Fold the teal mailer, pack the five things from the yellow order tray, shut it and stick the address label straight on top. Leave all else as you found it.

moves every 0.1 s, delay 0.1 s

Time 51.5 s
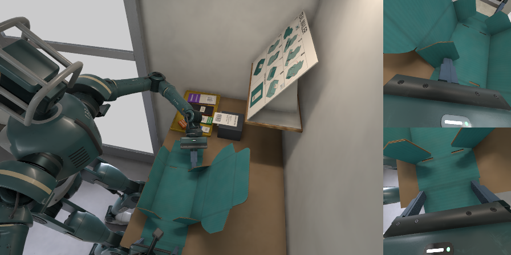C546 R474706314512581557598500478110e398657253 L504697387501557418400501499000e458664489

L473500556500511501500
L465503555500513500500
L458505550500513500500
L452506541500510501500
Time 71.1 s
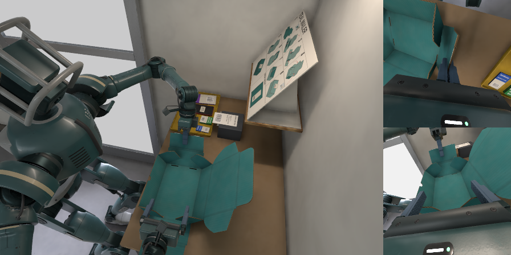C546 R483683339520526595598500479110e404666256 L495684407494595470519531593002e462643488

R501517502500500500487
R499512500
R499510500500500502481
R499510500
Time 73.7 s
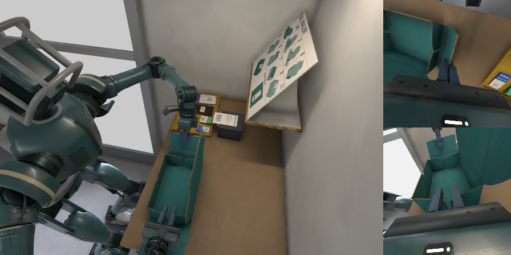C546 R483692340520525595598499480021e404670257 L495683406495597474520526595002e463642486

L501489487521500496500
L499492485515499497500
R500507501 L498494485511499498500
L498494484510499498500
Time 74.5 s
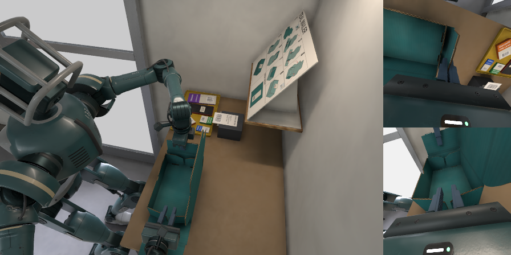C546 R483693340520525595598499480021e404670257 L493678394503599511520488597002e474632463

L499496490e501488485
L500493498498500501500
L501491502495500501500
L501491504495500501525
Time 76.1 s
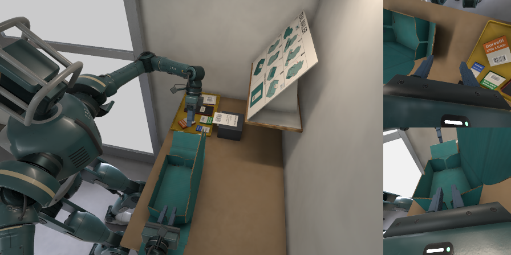C546 R483693341520525595598499480021e404670257 L501679432491588454517547587065e449643501

L500535497488500502500
L499534492488500503500
L495523474489500502500
L491510454490500502500
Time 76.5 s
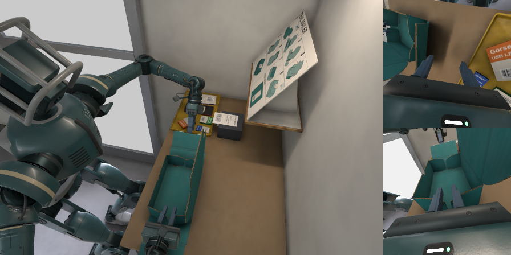C546 R483693341520525595598499480021e404670257 L501693430488578439515562577065e444649505

L490499448492500502500
L491493453494500502497
L492491457495500501500
L493493458494500501495e514501488
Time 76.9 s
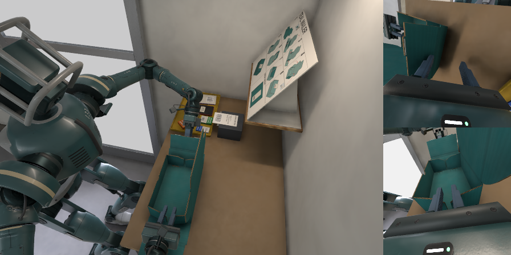C546 R483693340520525595598499480021e404670257 L496692408486570430514571569062e450653499

L493496461491500501500
L494497467490500502500
L497498480493500502500
L499500492497500501500
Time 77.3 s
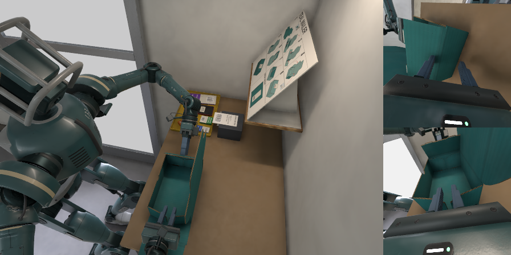C546 R483693340520525595598499480020e404670257 L493690395484561422512579560057e454655496

L499501496499500500500
hold
hold
hold
L499505487507501499488
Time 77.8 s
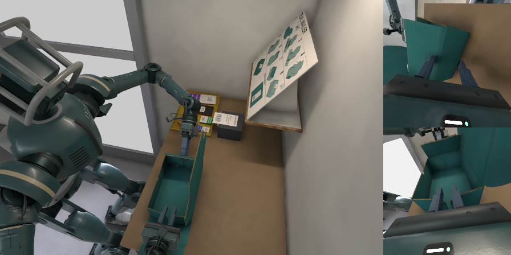C546 R483693340520525595598499480021e404670257 L493690395484560422512580559057e454655496

L498508477514501497482
L498509478522502496500
L498512489529501495493
L499516495533501494500
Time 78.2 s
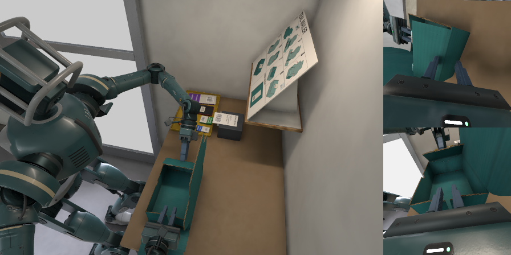C546 R483692340520525595598499480021e404670257 L493691389486576436516565574038e463649486

Re499501500 L500517498534500492500e526471460
L502516502532498487500
L502516503527497481497
L502516503522497476500
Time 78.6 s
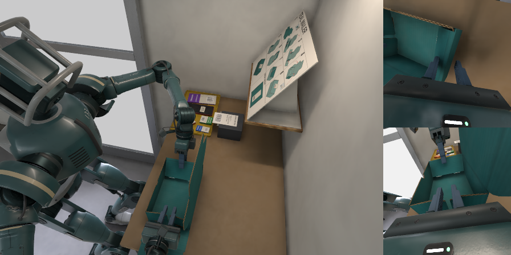C546 R483692341520525595598499480021e404670257 L492695387498595470521530593038e470640475

L502513504519497471500
L502511504515498467500
L502512506511500467488
L503510509507501479500
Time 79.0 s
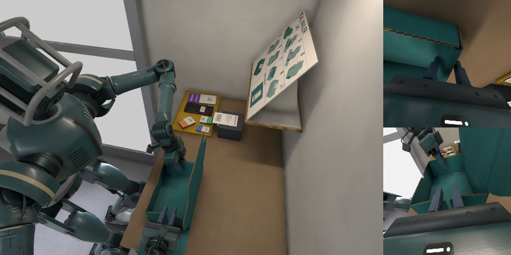C546 R483692341520525595598499480021e404670258 L492699387543590496522494597032e474633461

L503510510504500492485
L503510511502498500500
L503510511500498502490
L503510510497498502491
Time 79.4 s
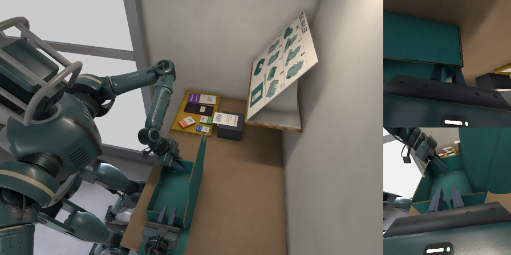C546 R483692341520525595598499480022e404670258 L493699388554584495523491597019e474633462

L503509511494498503492
L503508509496498503494
L503508507501498502495
L502508505502498501495
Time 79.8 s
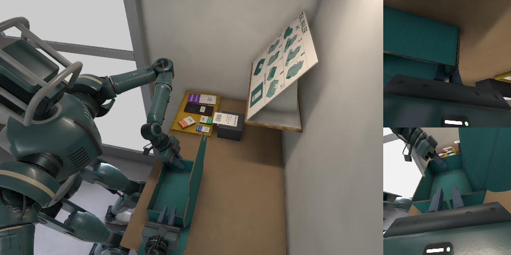C546 R483692341520525595598499480021e404670258 L493700389552584486523502597010e472635469

L502507505502498501495
hold
hold
hold
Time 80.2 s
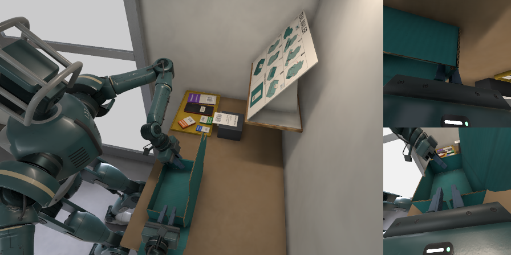C546 R483692341520525595598499480021e404670258 L493700389553584487522501597009e472635469

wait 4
L502507504501498502508
L502508504
L502513504
L502517503501499501500
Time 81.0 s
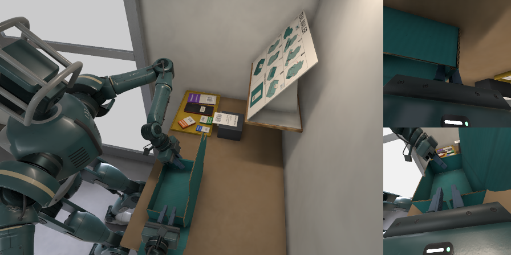C546 R483692341520525595598499480021e404670258 L493700389552584487522501598010e472635469

L502520503
L502520503
L502518503
L502519503
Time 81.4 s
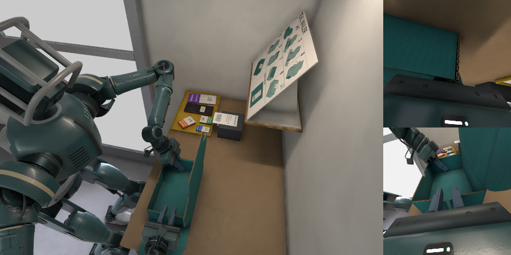C546 R483692341520525595598499480021e404670258 L493704389551585487522501597010e472637468

L503518503501498499508
hold
hold
hold
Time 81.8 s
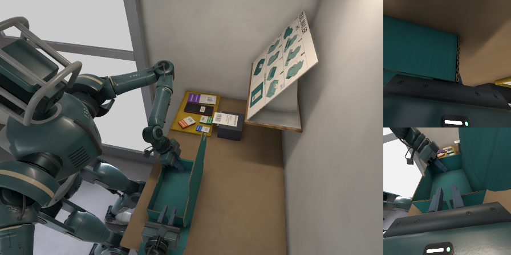C546 R483692341520525595598499480021e404670258 L492704390550586488522501598010e473637468

L504516503500499498500
hold
hold
R500497503
R501487504
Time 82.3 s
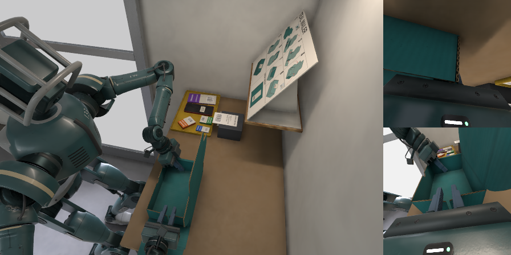C546 R483692341520525595598499480021e404670258 L492704390550586488522501598010e473637468

R500477499 L504512503
R499475488 L504507503
R495482472 L504502503
R492490462499498499540 L504499504
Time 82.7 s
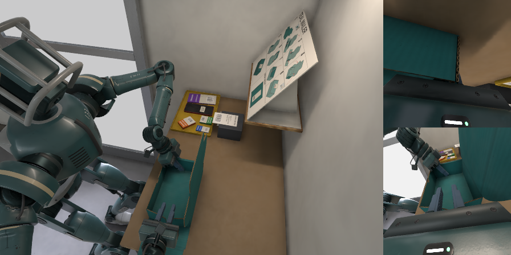C546 R481683336520526595598500480023e401665255 L492704390550586488521501598010e472637468

R491497462494492494540 L506498510
R491502469489485488540 L506499517e493496516
R492505478483477481540 L506500521
R493508484478470477539 L506500521
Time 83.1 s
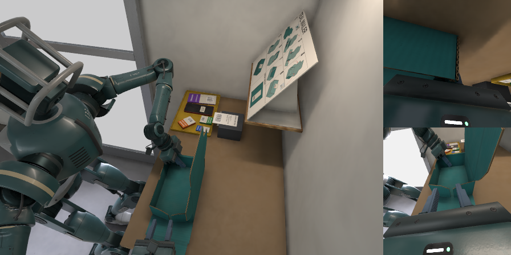C546 R477683322506537593598482501050e401662254 L495704396551585488521500598010e470636474

R495511489475468475500 L506500521
R497512493474468476500e529492508 L505500520
R498513496472469477500 L505501520
R500514498471470477500 L505502519
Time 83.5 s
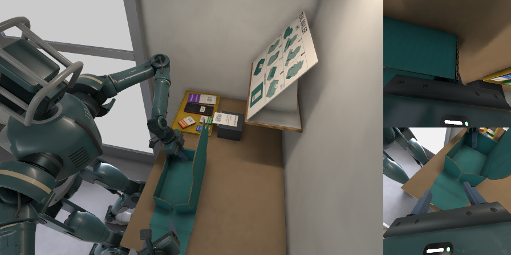C546 R476687319488566574579462547080e410661257 L497704403552585489521500598010e466636481

R503516503469471478500 L503505513
R505516507467473480500 L501508505
R508516511465475480500 L500513501
R509515512467477482500 L499516501
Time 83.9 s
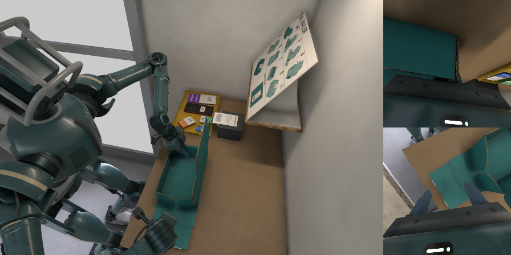C546 R477693320490595531540475588080e420657261 L498704407551585489521500598010e463636485

R507509509479486488500
R504503503492495495500
hold
hold
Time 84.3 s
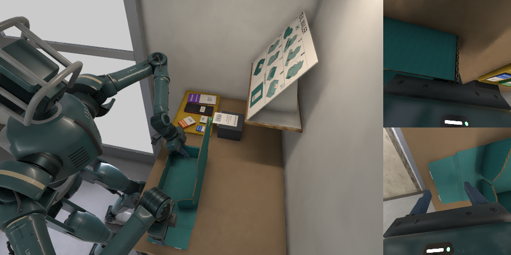C546 R479696323502600505521495598080e429656266 L498704407550586489521500598010e464636485

R500501501
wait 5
R502501500
hold
hold
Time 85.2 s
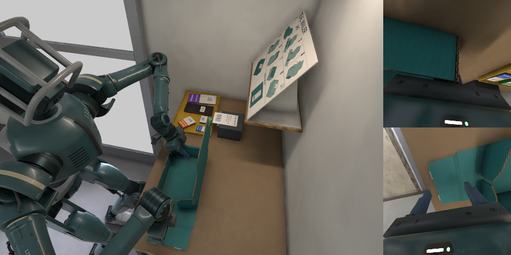C546 R479696323502600505521495598080e429656266 L498704407550586489521500598010e463636485

hold
R502517498
R504533495500500501500
R504532495
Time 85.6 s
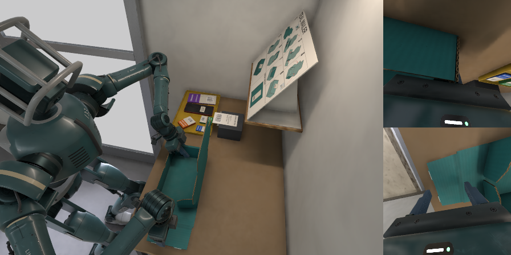C546 R479701323501600505521495598080e428657266 L498704407550586489521501598010e463636485

R503520500
R502509505 L499514502
R502503509
R503502512
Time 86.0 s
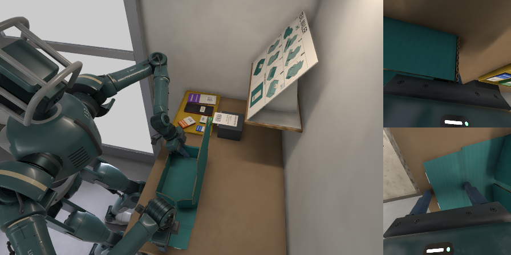C546 R480708323501600504521496598081e428661267 L498704407550586489521500598010e463636485

R503502512
R502501508
hold
hold
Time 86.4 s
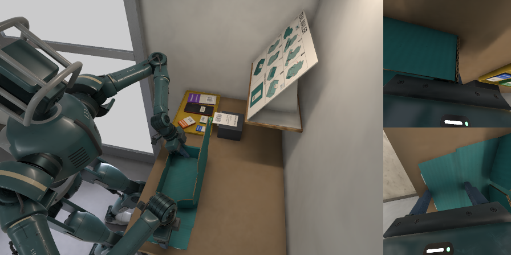C546 R481708325501600504521496598082e430661268 L498704407550586489521500598010e463636485

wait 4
R501498506
R501494505505500499500
R501488504514500497500
R500485504523499495500
R500483504527499494500
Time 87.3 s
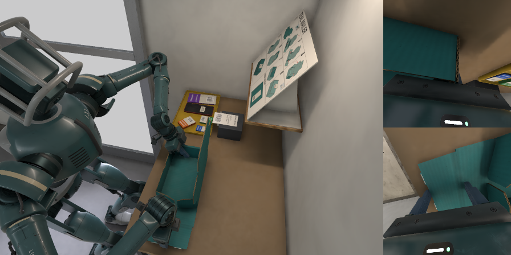C546 R481706325502599511521489597082e427661266 L498704407550586489521500598010e463636485

R501481505527500495500
R501481506523500495500
R501483508520500496500
R502486509517500497500
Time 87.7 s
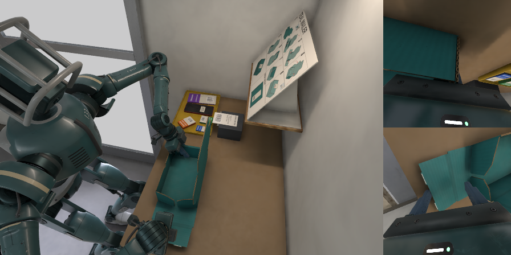C546 R481697325510588547518452586081e413661258 L498704407550586489521500598010e463636485

R503489508514500497500
R502494507
R501498504 L499514501
hold
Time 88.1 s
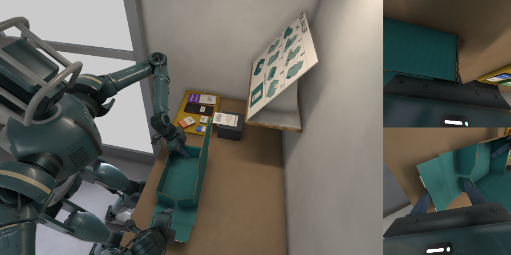C546 R481694327513580559517439578081e410662257 L498704407550586489521500598010e463637485

R501500501501500500500
R501500501
hold
hold
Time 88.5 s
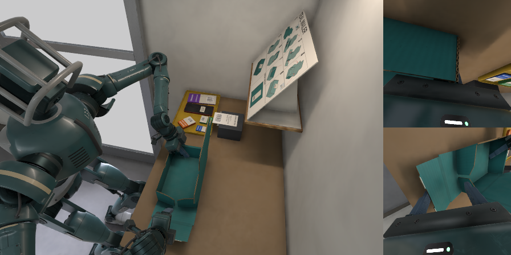C546 R481693327513579560517439577081e410662257 L498705407550586489521500598010e463636485

R503499509499500501500
R504498516498500501489e514497505
R504500515498500500500e511498504
R502502508498500500481
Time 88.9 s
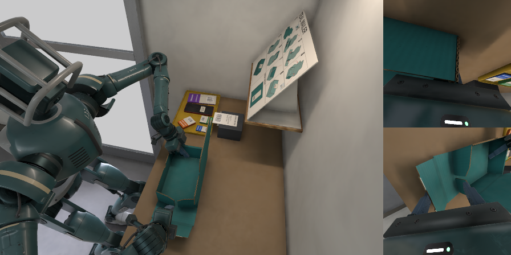C546 R482693331513580558517440579071e413662258 L498705407550586489521500598010e463637485

R500505501
R500506497500500500481
R500507495
R500506494501500500481
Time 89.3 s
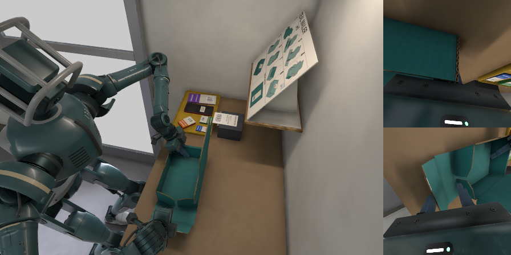C546 R482694331513581557517442579043e414662258 L498705407550586489521500598010e463637485

R500506494
R500505494500500501466
R499505494
R499505495
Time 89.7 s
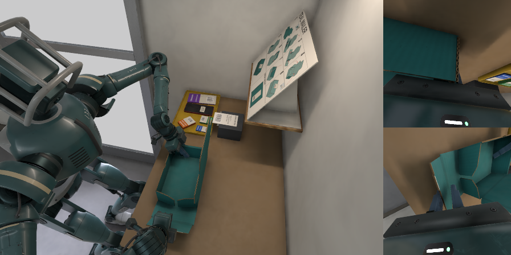C546 R481696328512581558517441579015e411662258 L498705407550586489521501598010e463637485

R500504496499500500500
R501503496497500500500
R501502495496500501500
hold
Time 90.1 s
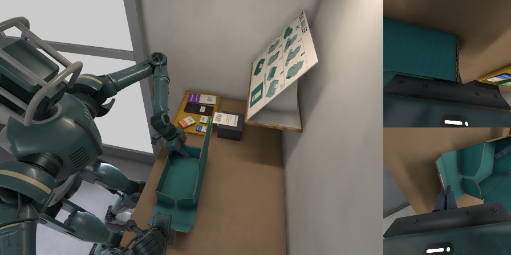C546 R481697328512581557517441579002e411662257 L498705407550586489521501598010e463637485

hold
hold
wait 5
R502497498494500501500
R502493500491501502500
